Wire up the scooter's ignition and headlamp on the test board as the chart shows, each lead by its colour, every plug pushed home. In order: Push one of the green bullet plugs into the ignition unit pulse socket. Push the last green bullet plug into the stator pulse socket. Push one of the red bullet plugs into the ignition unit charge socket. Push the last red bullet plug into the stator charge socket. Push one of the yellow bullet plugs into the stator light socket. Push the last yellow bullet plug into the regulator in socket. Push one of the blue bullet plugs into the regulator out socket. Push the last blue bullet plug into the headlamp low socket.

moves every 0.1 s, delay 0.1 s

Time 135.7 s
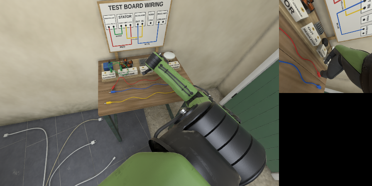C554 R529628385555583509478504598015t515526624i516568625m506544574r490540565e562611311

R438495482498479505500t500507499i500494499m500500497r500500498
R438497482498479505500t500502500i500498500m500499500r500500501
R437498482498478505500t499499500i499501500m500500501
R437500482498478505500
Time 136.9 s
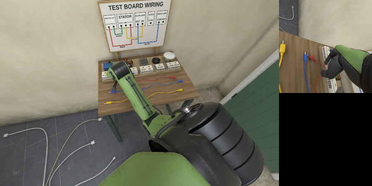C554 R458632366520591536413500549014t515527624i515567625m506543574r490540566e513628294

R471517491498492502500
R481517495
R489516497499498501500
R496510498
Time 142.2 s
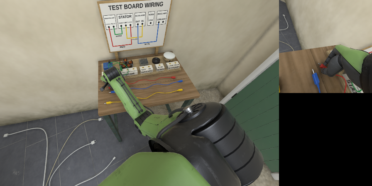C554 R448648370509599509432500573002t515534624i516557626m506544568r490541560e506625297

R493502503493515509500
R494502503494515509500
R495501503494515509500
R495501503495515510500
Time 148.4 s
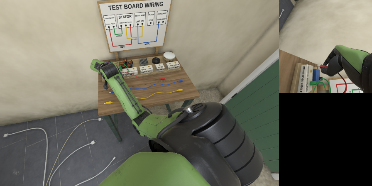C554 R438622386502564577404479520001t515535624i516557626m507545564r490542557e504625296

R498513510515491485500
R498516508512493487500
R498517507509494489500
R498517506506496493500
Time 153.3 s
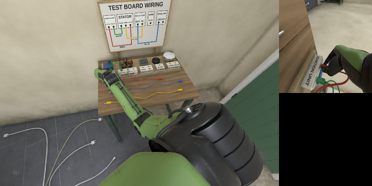C554 R438636393505546589400498506000t514538623i516559626m507545563r490543556e505626295

R501506500
Rt507526488i506468484r500500499
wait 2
R501505500t503514495i503483494
R501504500t500501500i501500500r500500501
Rt500499500i500502500
R501503500t500497500i500502500
R500501501t501496499i500503499
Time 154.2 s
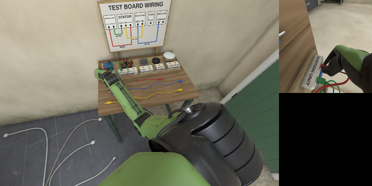C554 R438637392505546588400499506002t513536624i516562626m507545563r490543556e506626294

R500498500t501492500i500506499m500500502r500499502
R501493495500500501500t501486501i500513499m500501504r500499505
R504487489i499510500m500500505r500499505
R512480483500501502500t500491501m499500506r500499505
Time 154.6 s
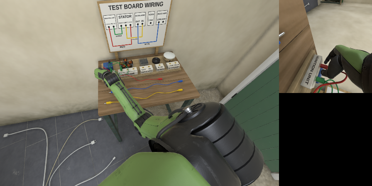C554 R440633389504547588400498506021t515523624i515573625m507545567r490542561e506627293

R523474480500502503500t500496500m499499505r500499504
R539474482497506504500m500499505r500499504
R551477487494509505500i500499500m500499504r500499503
R558483493491513506500i500499500
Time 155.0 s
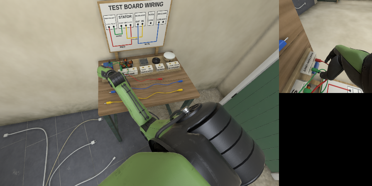C554 R456623382509552585402492516023t514521624i515574625m506544573r490540566e517631290

R560488497489516507500
R561491501488520506500
R561495503487522505500
R561499506488524504500
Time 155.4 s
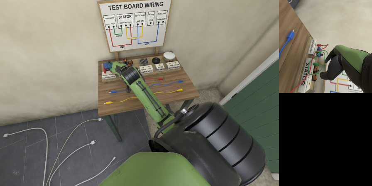C554 R478620382524565572409489539023t514520624i515574626m506544574r490540566e537628297

R560502507489526504500
R560506509490528503500
R559509510491529503500
R558514511492530502500
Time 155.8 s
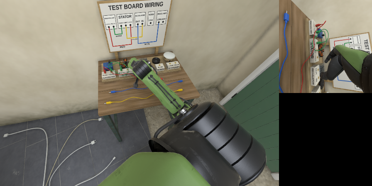C554 R507622385545576546434493575023t514520624i515574626m506544574r490540566e554619305

R555518510493529502500
R549521510495526502500
R541524509496522501500
R530526507497516501500
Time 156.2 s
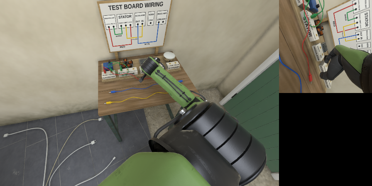C554 R525629387554580525461498592023t514520624i515574626m506544574r490540566e563613308

R520526505498511501500
R510523502499506501500
R503519501499503501500
R498512500
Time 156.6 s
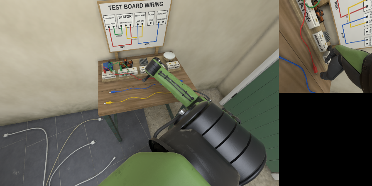C554 R532638388555582517471500596023t514520624i515574626m506544574r490540566e566612307

hold
R496503500
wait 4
R495504500
R495504500500500500500
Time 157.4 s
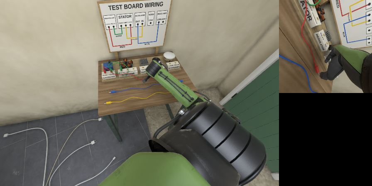C554 R532639388554582516471500596023t514520624i515574626m506544574r490540566e566613307

R495504500
hold
hold
R504494498501505499500
R513486496502510499500
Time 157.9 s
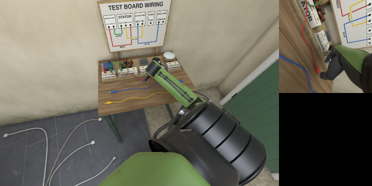C554 R533638388555582515473500596023t514520624i515574626m506544574r490540566e566612307

R525486493501516498500
R534493490500520497500
R534501490500520497500
R528507492500516497500
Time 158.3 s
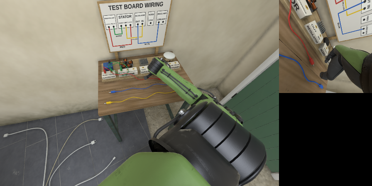C554 R546633384559580502497499600023t514520624i515574626m506544574r490540566e572607309

R517512495499511499500
R509513498499507500500
R502510500
R499506501
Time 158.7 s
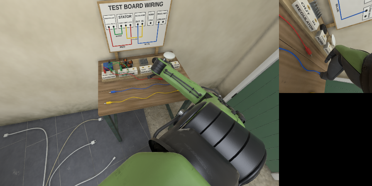C554 R552637382560580495509500600023t514520624i515574626m506544574r490540566e573606308

hold
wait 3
R496502501
hold
hold
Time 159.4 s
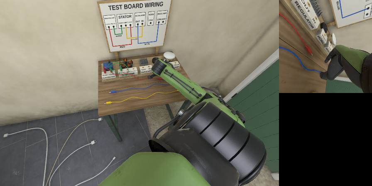C554 R552637382560580495508500600023t514520624i515574626m506544574r490540566e573606308

R496503501
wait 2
R497503501 B502500505
B506500518
B510501533
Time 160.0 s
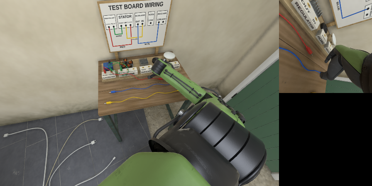C554 R552637382560580495508500600023t514520624i515574626m506544574r490540566e571606309

R494503503 B512501538
B509500528
B504500511
R500502498
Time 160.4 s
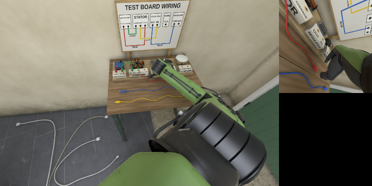C554 R552637382560580494508501600023t514520624i515574626m506544574r490540566e574606307

hold
hold
hold
R497514501500500501500t501505500i500495500 B500500500
